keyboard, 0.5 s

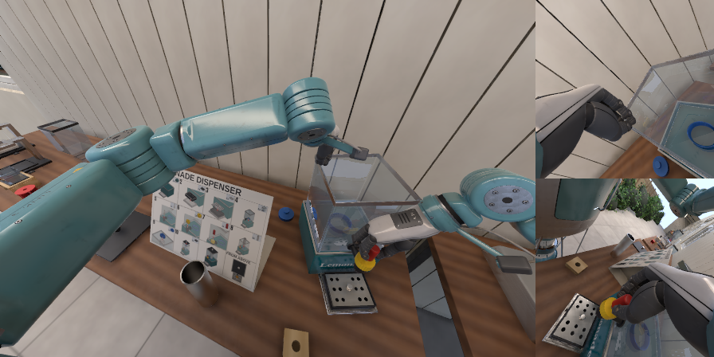R 231 381 194, -1 100 3, -99 -1 14, 13, tips 16 32 124, 22 60 125, 4 61 125. L 139 261 376, 10 98 19, -47 21 -86, 0, tips 14 -46 121, 24 -48 124, 4 -49 124. Base. Head 6 40. Camera 603, 0 65 76, 100 0 0

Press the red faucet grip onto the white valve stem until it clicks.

R> f13 x13 thumb 0 -1 1 index 0 2 0 middle 0 2 1 L> thumb 1 -1 0 index 0 2 0
